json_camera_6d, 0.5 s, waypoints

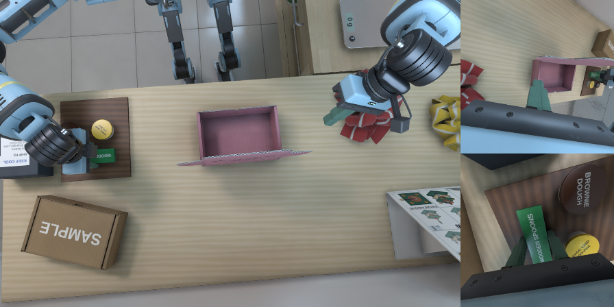R -393 9 836, -2 13 99, -8 -99 13, 42. L 224 -76 652, -41 39 83, -91 -8 -41, 0. Base. Camera 860, 2 -12 -99
{"right": {"position": [-0.393, 0.009, 0.836], "rotation": [-0.996, 0.078, -0.035, -0.082, -0.989, 0.127], "gripper": 0.042}, "left": {"position": [0.224, -0.076, 0.652], "rotation": [0.089, 0.918, -0.386, -0.909, -0.084, -0.409], "gripper": 0.000}, "base": [0.000, 0.000, 0.000]}

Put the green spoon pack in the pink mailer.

{"right": {"position": [-0.392, 0.004, 0.801], "rotation": [-0.996, 0.078, -0.033, -0.081, -0.989, 0.122], "gripper": 0.037}, "left": {"position": [0.224, -0.076, 0.652], "rotation": [0.089, 0.919, -0.385, -0.909, -0.083, -0.408], "gripper": 0.000}, "base": [0.000, 0.001, 0.000]}
